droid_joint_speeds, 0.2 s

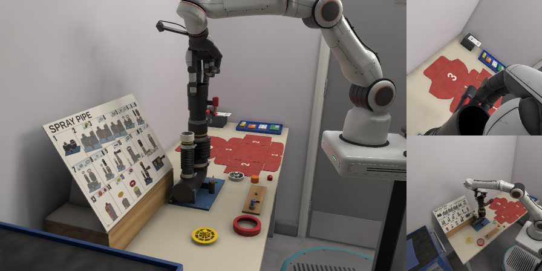R joints -18 35 60 -77 126 71, 680 70 385, 1 1 -100, -15 -99 -1, 67, tips 23 22 176, 33 110 178, 8 109 177, -14 61 79, -31 59 72. Torso joints 568. Base. Camera 526 1194 586, 11 -94 -32, -99 -12 1

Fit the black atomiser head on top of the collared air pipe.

[0.01, -0.01, -0.09, -0.09, 0.12, -0.13, 0.62, 0.000, 0.000, 0.000, 0.000, 0.000, 0.000, 0.000, 0.000, 0.000, 0.000, 0.000, 0.000, 0.000, 0.000, 0.000, 0.002, 0.000, 0.000, 0.00]
